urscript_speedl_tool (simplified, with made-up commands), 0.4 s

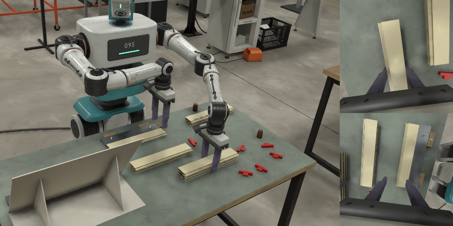R 28 907 1475, 0 100 0, -58 0 82, 65. L 240 991 1296, 0 100 0, -57 0 82, 55. Base. Camera 1006, 4 50 86, 100 -8 0

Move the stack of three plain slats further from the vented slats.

right: speedl(in_tool([0.000, 0.000, 0.000, 0.00, 0.00, 0.00]), a=5)
right: rq_move(126)
left: speedl(in_tool([0.000, 0.000, 0.003, 0.00, -0.01, 0.00]), a=5)
left: rq_move(120)
set_base([0.000, 0.000, 0.000])
